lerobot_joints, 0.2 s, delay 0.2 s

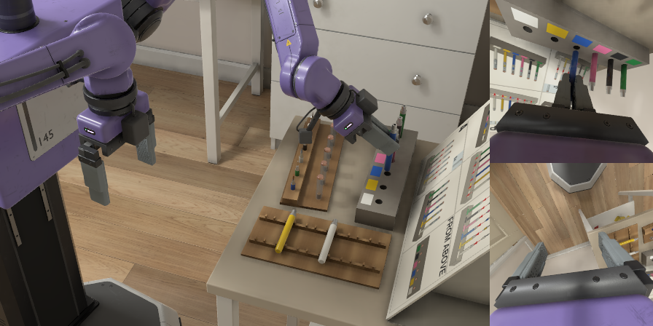R joints 135 43 77 125 94 106 -136, 332 -99 236, 0 0 -100, 0 100 0, 94. L joints 146 33 14 119 -112 -54 134, 581 334 108, 68 34 -65, -45 89 0, 11. Torso joints 645. Base. Camera 874 -639 856, -41 66 -63, 85 52 -1
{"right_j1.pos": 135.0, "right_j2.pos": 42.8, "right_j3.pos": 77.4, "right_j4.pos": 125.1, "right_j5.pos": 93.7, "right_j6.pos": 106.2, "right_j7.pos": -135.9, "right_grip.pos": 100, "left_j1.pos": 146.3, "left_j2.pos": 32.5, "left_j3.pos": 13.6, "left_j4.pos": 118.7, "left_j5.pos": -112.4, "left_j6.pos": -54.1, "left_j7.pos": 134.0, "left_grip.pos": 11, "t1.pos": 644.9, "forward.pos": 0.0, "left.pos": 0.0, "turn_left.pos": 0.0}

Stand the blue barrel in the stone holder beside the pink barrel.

{"right_j1.pos": 135.0, "right_j2.pos": 42.8, "right_j3.pos": 77.5, "right_j4.pos": 125.1, "right_j5.pos": 93.7, "right_j6.pos": 106.2, "right_j7.pos": -135.9, "right_grip.pos": 100, "left_j1.pos": 143.2, "left_j2.pos": 32.6, "left_j3.pos": 13.9, "left_j4.pos": 118.3, "left_j5.pos": -116.0, "left_j6.pos": -55.2, "left_j7.pos": 137.7, "left_grip.pos": 0, "t1.pos": 644.9, "forward.pos": 0.0, "left.pos": 0.0, "turn_left.pos": 0.0}
